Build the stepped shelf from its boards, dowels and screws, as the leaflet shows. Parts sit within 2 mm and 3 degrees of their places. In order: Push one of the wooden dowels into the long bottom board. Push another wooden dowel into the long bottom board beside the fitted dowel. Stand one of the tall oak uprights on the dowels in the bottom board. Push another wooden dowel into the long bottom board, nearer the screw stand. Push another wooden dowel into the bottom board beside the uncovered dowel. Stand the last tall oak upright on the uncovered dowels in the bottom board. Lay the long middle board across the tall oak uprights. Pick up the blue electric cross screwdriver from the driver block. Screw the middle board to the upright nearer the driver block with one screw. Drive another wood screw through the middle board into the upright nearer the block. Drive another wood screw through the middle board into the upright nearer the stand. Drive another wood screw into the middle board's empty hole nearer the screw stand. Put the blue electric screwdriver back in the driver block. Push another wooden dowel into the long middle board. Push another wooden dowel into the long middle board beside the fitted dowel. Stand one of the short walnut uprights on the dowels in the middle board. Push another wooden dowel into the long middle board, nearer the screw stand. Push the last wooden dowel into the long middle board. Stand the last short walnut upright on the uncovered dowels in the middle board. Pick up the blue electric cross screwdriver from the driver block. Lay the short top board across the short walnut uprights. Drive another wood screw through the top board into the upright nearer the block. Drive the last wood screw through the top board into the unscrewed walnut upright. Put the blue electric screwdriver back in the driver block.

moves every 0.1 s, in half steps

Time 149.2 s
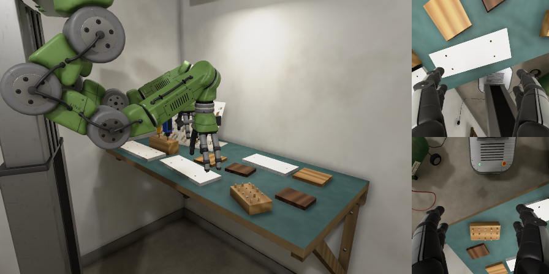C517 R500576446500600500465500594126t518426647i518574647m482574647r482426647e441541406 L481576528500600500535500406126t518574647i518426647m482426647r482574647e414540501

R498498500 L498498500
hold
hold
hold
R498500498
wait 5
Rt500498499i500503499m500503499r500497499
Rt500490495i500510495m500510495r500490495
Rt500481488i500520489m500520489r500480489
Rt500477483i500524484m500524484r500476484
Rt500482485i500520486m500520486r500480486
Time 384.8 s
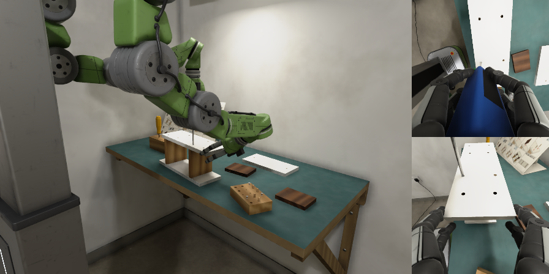C517 R514592499449560562577500563118t518431647i518565647m482557648r482443648e495531407 L489555513500600498585501553017t522515644i518481645m482484645r482517645e429511469

Rt499500500i500499500 L496498497
R496498497t500499500i500502500m500501501r500499501 L496494497
Rt500498500i500503500m500502501r500498501 L496488497
Ri500503500m500503500r500497500 L499476496
Rt500497499i500503500m500503500r500497500 L501458492
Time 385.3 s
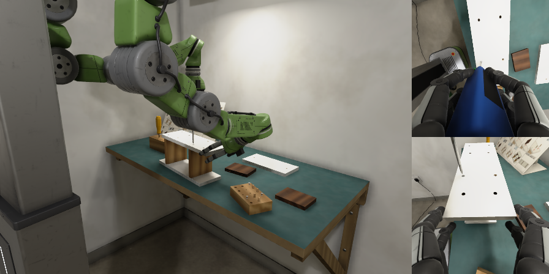C517 R513592499449560561577500564124t518428647i518568646m482558648r482442648e494531406 L489552513499600498586501551017t521515644i518482645m482483645r482517645e429510469

Rt500496499i500507500m500511499r500490499 L508440487
Rt500493498i500512497m500517497r500483497e504502503 L516422481e514440501
R501498496t500493498i500510496m500517496r500483496 L525422472
R503494492t500496498i500505497 L535438464
R508490487i500501500r500494498 L545474453
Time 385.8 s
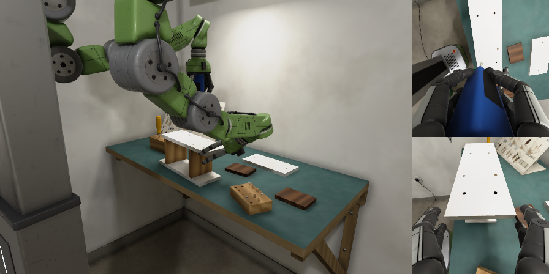C517 R514591498449560561577500564126t518420644i518579643m482577645r482423645e494531406 L495536506499600499586501551017t521515644i518482645m482483645r482517645e432497468

R513482482t501501500 L553510445e533506488
R519478473m500501499 L558542438e533522484
R527476462i500499500m500501499 L563560434e532532481
R538478448 L563564436
R551484434 L556560441
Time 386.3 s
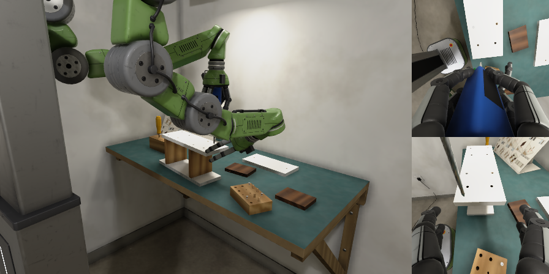C517 R522585488450560562577500563126t519421644i518578644m482578644r482421644e495531402 L512548491498600498586502551017t521515644i518482645m482483645r482517645e441502464

R562490420 L545548453
R567498411 L528534469
R572498406 L516518481
R575500402
R575500402 L498500500
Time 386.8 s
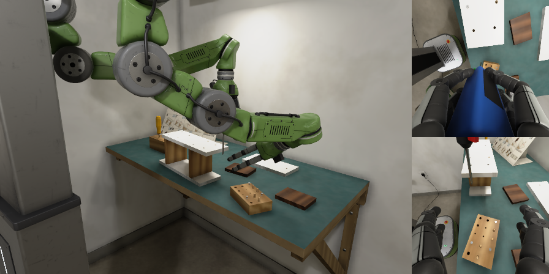C517 R541585464449560562577500563126t519421644i518579644m482579644r482421644e502528397 L518555484499600498586502551017t521515644i518482645m482483645r482517645e446507462

R575500402
R575500402 L496498499
R575500402
R572498406
R565498414
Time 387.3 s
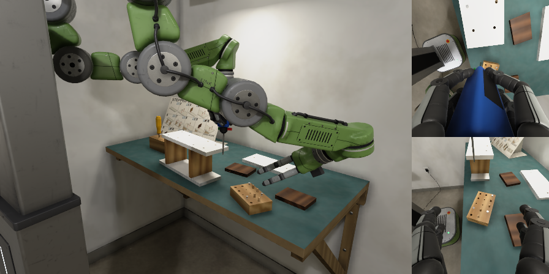C517 R561585439449559562577500563126t519421644i518579644m482579644r482421644e519523391 L518555484499600498586501551017t521515644i518482645m482483645r482517645e446507462

R552498430
R535498452
R519498473
R506498489
hold
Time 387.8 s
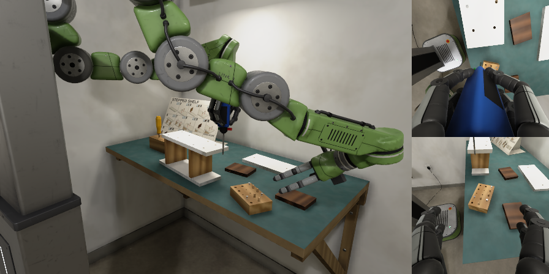C517 R569585430449560562577500564126t519421644i518579644m482579644r482421644e529518387 L518555484499600498586501551017t521515644i518482645m482483645r482517645e446507462

R496496499
hold
hold
R496502499 L496500499
R496514499e502518500 L496512499e502514502
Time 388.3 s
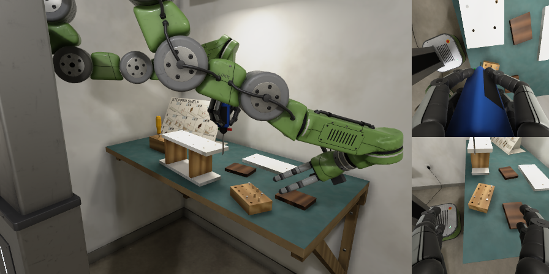C517 R569586430449560562577500564126t519421644i518579644m482579644r482421644e529518387 L518556484499600498586501551017t521515644i518482645m482483645r482517645e446507462

R496530499e502536500 L496530499e504532503
R496542501e502546500 L496542499e504544503
R498540502e502544500 L498540500e504542503
R498532500e502536500 L498530500e504532503
L498514500
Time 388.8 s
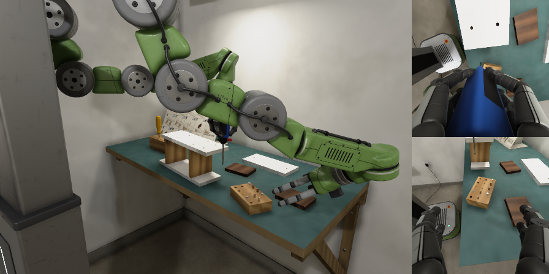C517 R569596430449560562577500564126t519421644i518579644m482579644r482421644e528529387 L518566485499600498586502551017t521515644i518482645m482483645r482517645e446517462

R496502499 L496500499
hold
R496498499
hold
hold
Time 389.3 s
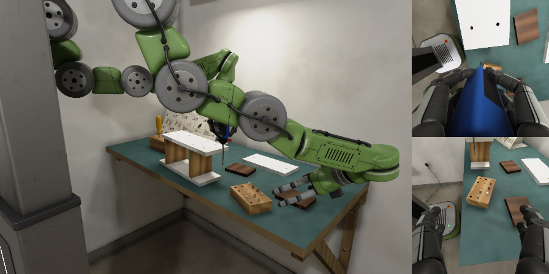C517 R569596430449560562577500564126t519421644i518579644m482579644r482421644e529529387 L518566485499600498586501551017t521515644i518482645m482483645r482517645e446517462

L501500492
L510502481
L521508465
L531514451500500498500
L543522435498500498500
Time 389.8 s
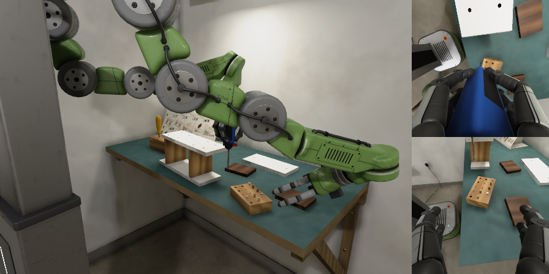C517 R569596430449560562577500564126t519421644i518579644m482579644r482421644e529529387 L524569476499600498586501551017t521515644i518482645m482483645r482517645e449518459

L553524422
R496498499 L553528422
L548528427
L537526444
L526524460
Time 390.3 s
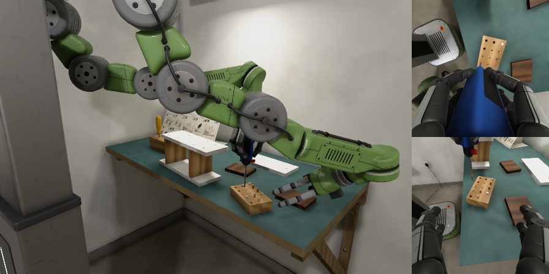C517 R569596430449560562577500564126t519421644i518579644m482579644r482421644e528529387 L537577459499600498586502551017t521515644i518482645m482483645r482517645e459518452

L512518478
L502510490
L498504498
hold
L496496499500500498500
